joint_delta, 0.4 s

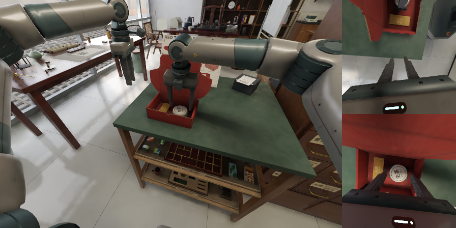R joints 105 4 -94 83 -83 88 -95, 628 83 64, 14 -2 -99, -12 -99 0, 83. L joints 120 43 -107 84 111 -96 -44, 647 328 155, -1 0 -100, -99 -13 1, 36. Torso joints 518. Base. Head 13 41. Camera 139 21 432, 74 16 -65, 22 -98 0

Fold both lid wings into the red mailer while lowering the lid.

R579511533450581578578497 L500446513415514470475500 T501 B500500500 E500500
